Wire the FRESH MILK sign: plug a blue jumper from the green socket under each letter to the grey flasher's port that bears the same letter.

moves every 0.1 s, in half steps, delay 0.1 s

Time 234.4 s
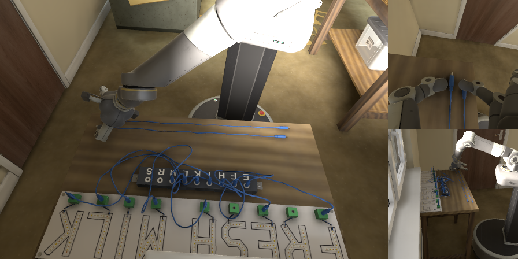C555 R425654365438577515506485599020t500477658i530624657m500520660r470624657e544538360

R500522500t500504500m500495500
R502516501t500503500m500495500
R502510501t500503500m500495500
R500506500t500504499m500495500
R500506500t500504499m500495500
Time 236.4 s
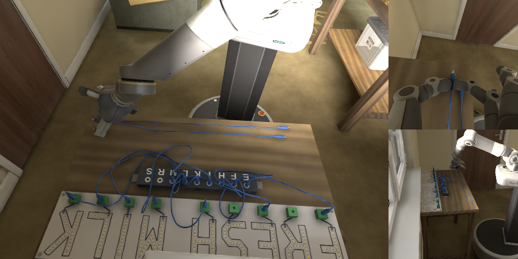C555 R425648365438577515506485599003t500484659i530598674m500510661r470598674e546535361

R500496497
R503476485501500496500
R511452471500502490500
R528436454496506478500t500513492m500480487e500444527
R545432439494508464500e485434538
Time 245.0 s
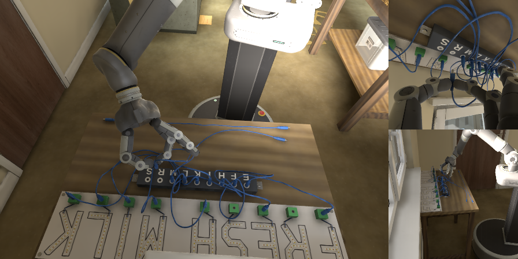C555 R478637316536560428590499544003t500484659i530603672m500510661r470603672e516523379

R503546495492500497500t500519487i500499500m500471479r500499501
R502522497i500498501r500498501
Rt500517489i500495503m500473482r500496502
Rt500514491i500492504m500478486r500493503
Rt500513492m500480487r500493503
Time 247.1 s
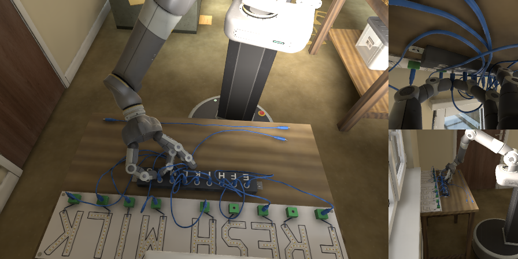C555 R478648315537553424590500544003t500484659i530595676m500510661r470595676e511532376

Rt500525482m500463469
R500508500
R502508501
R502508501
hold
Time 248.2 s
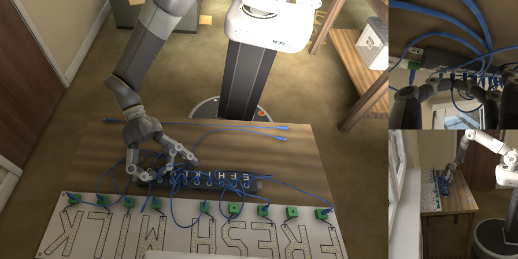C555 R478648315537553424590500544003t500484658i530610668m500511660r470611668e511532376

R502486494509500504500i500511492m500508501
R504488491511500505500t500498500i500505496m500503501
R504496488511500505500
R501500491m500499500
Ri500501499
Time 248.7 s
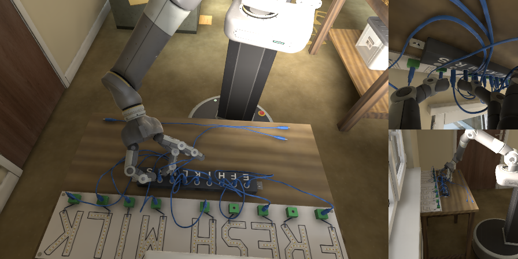C555 R479647313535561429589500545015t500480658i530624658m500518660r470624657e516529375

hold
hold
R500498500t500504500m500496500
R500496500t500505500m500495500
Rm500495500
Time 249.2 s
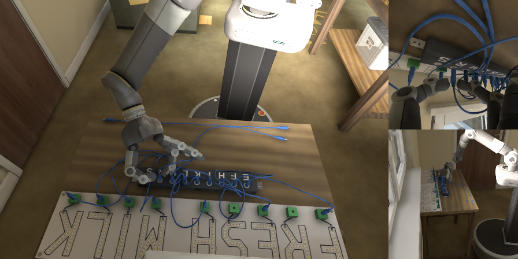C555 R479646313535561429590500544011t500481658i530623658m500516660r470624657e517529375

R502502501t500504500m500495500
Rt500504500m500498500
R500504500t500503498i500501499m500492496r500499501
R500506500t500512492i500498502m500478486r500496503
R501510498t500520486i500494505m500467475r500494505
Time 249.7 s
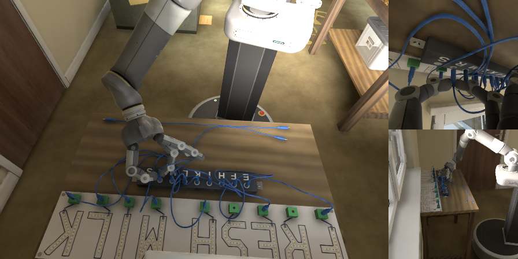C555 R479647313535561429590500545002t500486657i530622659m500511660r470623658e517529375

R501512498t500522484i500491507m500466472r500492506
R501514498t500521485i500491507m500466473r500492506
R500516500i500494505r500492506
R499518502i500497502m500466474r500492505
R499520502r500492505
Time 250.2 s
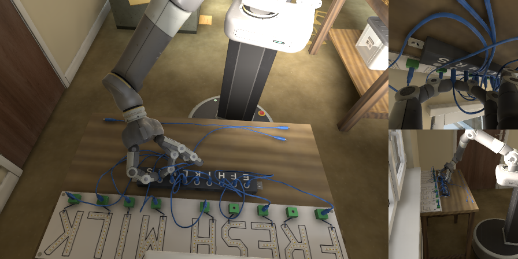C555 R479648312535560429590500545000t500487656i530609669m500511659r470612666e516530374

R500516500i500498501r500492505
Ri500497502r500494504
Ri500496502r500494504
Ri500496502r500493504
Rr500493504
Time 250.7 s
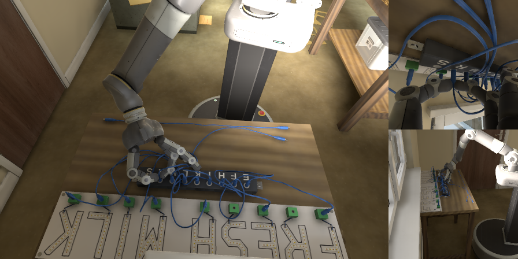C555 R479648312535560429590500544000t500487656i530606672m500511658r470603672e516530374

Ri500496502r500493504
Rt500520487m500467476
R500508503t500512492i500504498m500477485r500506497
R500504503t500499499i500515490m500497497r500518489
R499502502t500490502i500520486m500510501r500522486
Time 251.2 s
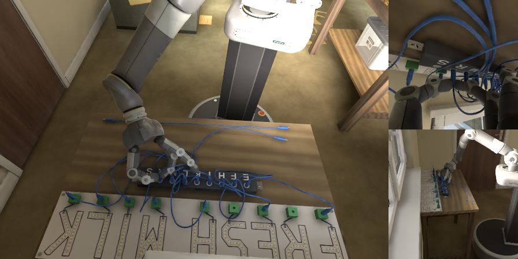C555 R479648312535561429590500545001t500486656i530607670m500510659r470602673e517530374

Rt500489502i500517487m500512501r500519487
R498498503t500489502i500511491m500513502r500512491
R497492508t500495500m500506501r500508494
R491484516t500499500r500505496
R488474524i500501499m500499500
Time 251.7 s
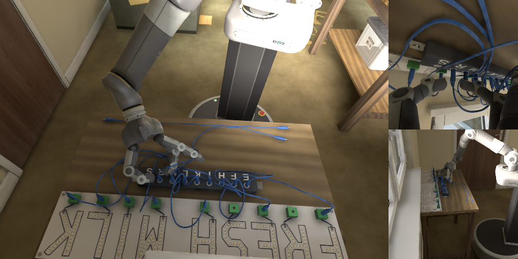C555 R478647314535561429590500544024t500475658i530624657m500523660r470624658e516529375

R486460530
R485450528
R488452524
R497456518
R523458516503494500500
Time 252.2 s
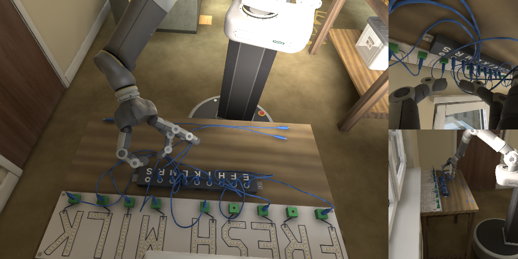C555 R475635321535561429590500544023t500476658i530624657m500522660r470625657e516521380

R552462520506486499500
R581470528506482499500
R602480533506480499500i500502498
R613486538507478500500
R617490538508478499500i500508493e555460512
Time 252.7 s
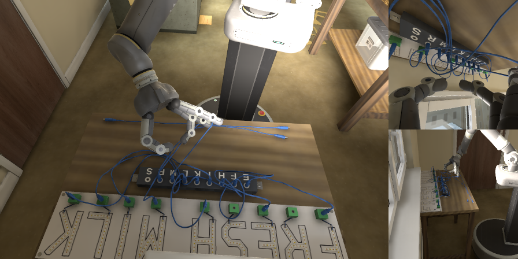C555 R499627329545564438582498557023t500476658i530618663m500522660r470625657e529506386

R617494538508478499500i500510491
R622500542511476498500i500519484
R628502548512474496500i500532475
R621504544510476500500i500517486
R613512533510476500500i500501499
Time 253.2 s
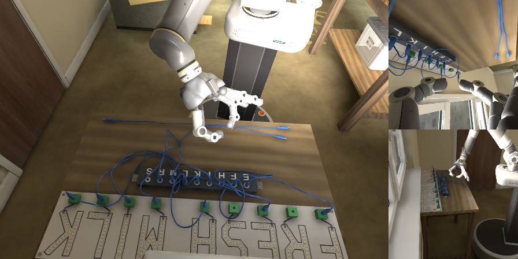C555 R529627339555568452569495572023t500476658i530628653m500522660r470625657e541498390

R613516533510474500500i500495505
R614520536510470502500
R612528535509468504500
R607542532511468505500
R600554529511466505500
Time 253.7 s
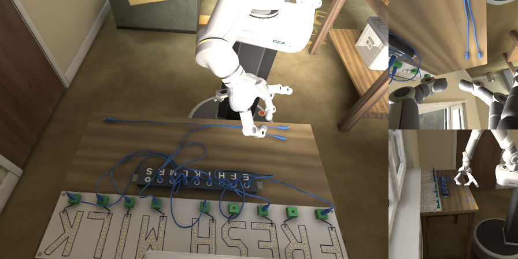C555 R564635350563574477545489589023t500476658i530625657m500522660r470625657e557495390

R575568521509468504500
R548576515507476505500
R524568507503488502500
R508550503
R500526503500500500500
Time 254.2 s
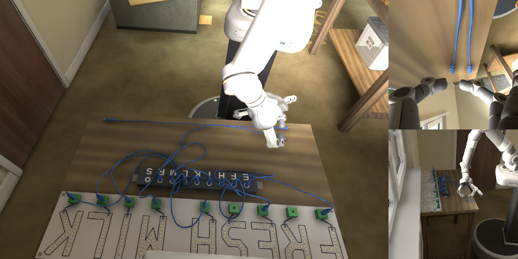C555 R576653354564577493528485595023t500476658i530625657m500522660r470625657e562507377

hold
hold
R498498499
hold
hold
hold
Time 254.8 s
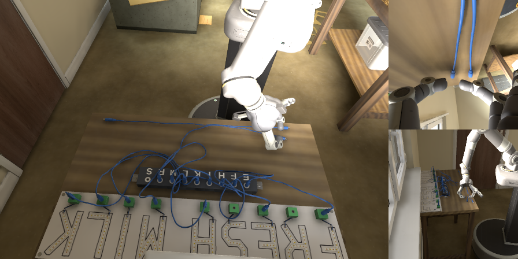C555 R576654354564577493528485595023t500476658i530625657m500522660r470625657e562508376

hold
R500510500500502500500t500505500m500495500
R500520503
R500520503m500495500
R500516503t500504500m500495500
R500510500t500503500m500495500
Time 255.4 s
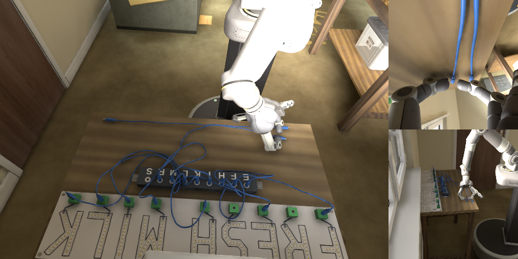C555 R576657354564577493529485595014t500480658i530625657m500517660r470625657e561510374

R500506500t500503500m500495500
Rt500504500m500495500
R500506503m500495500
Rt500504500m500495500
Rt500502498i500499501m500494496r500499501
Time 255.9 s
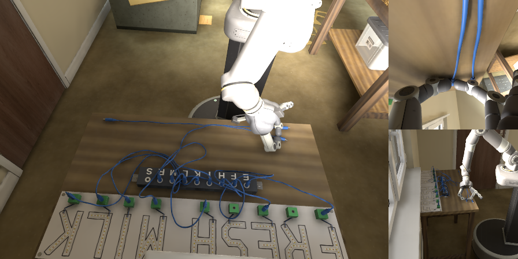C555 R576658354564577492529486595004t500484658i530625657m500511661r470625657e561512373

R500502503t500511493i500494505m500480486r500494505
R500498503t500519487i500493506m500469475r500493506
R500488503t500522484i500492506m500466471r500493506
R502478501t500522485i500492506m500466473r500492506
R500470500t500520487i500492506m500470478r500492506
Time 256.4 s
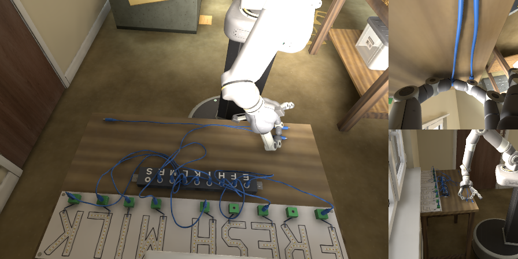C555 R576657355564577492529485595003t500484658i530617663m500510660r470618663e561511374

R500466500t500517489i500492505m500475483r500492506
R500468500t500514491i500492505m500479486r500492505
R500474500t500512492i500492505m500481488r500492505
R500486500i500492505r500492505
R500496500i500492505r500492504
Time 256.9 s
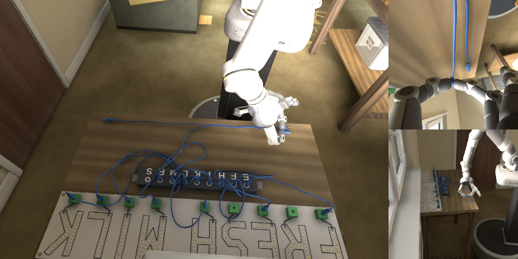C555 R576649355563577492529485595003t500484659i530604672m500510661r470605672e562504380

Ri500491504r500495503
hold
R500494500i500496502r500497501
R500470497500500503500i500498501r500499500
R500442490501498508500
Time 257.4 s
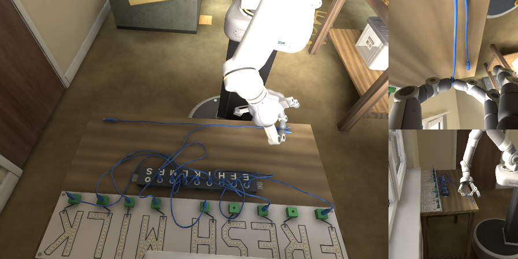C555 R576647354563577493529485594003t500484659i530596676m500510661r470598675e562503381

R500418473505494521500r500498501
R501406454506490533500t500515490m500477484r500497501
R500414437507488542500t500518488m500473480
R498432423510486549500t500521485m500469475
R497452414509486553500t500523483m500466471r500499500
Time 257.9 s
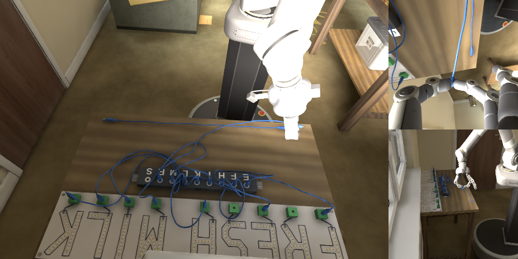C555 R575624341536593502524488596003t500484659i530594676m500510661r470595676e577488403

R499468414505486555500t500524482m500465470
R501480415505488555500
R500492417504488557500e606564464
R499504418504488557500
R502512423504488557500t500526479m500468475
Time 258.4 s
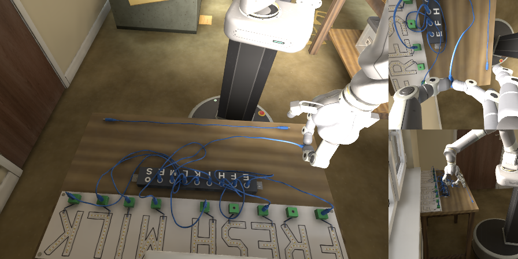C555 R573619318484598509517493598000t500486658i530594676m500503655r470594676e602502395

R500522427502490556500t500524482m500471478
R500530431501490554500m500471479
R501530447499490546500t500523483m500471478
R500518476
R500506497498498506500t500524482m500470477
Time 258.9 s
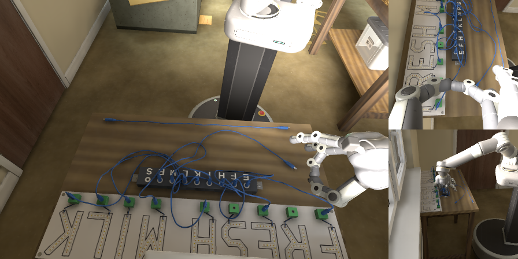C555 R572624303446584508511497599000t500487658i530594676m500504656r470594676e619524387

hold
Rt500522483i500496501m500472479r500496502
Rt500518486i500491503m500477483r500491503
R499496504500504493500t500515488i500496502m500481486r500496502
R500492514500510483500t500504494i500512495m500496495r500513494e489482505
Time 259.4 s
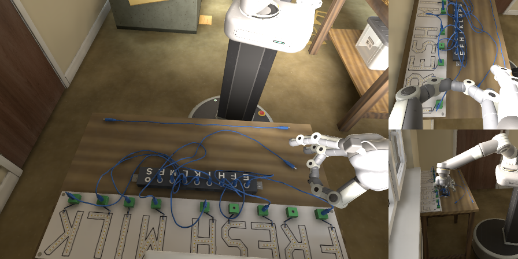C555 R572624303446584508511498599000t500487659i530589678m500504656r470589678e620526387

R503494527499516470500t500490499i500528485m500515502r500524488e490474510
R507500539497522459500t500485501i500532480m500522504r500530482e487466515
R504504547493526451500r500522485e483462517
R504510549491528447500t500492500i500512491m500512503r500514490e471454516
R505514548488528448500t500498499i500505496m500503501r500507494e450442512
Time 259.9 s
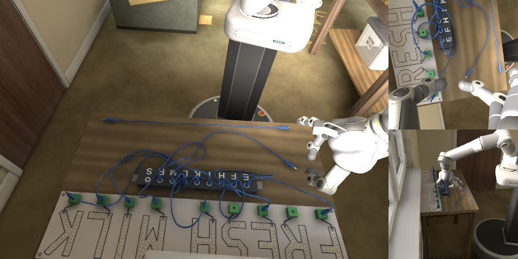C555 R575625314486598511532494595027t500474659i530622659m500524659r470621660e615516391

R504520547485530448500e434438510
R504528547484532447500t500501500i500501499m500499500e426442504
R503534544482530449500m500499500
R504540539478530451500m500499500
R503548534476530454500t500501500m500499500
